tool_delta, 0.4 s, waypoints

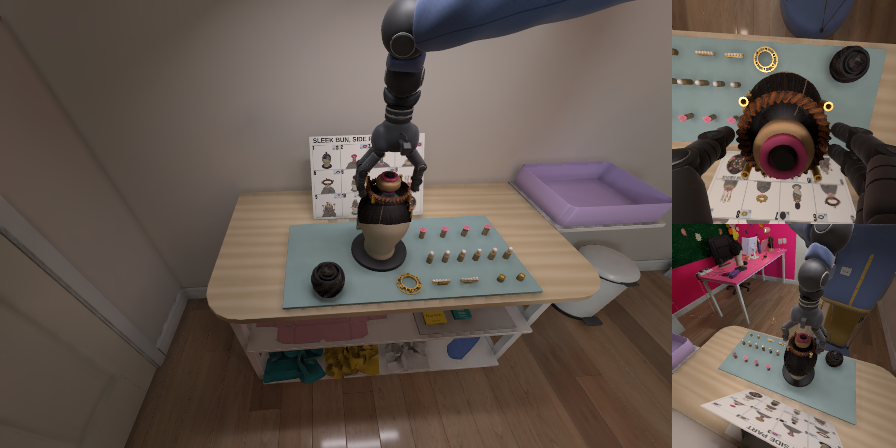R 138 394 599, 0 100 0, -100 0 -6, 122, tips 0 -75 176, 15 70 178, -15 69 178. Base. Camera 657, 0 66 75, 100 0 0

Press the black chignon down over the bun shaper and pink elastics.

R500500494499501499502t500500500i500504500m500504500 B500500500
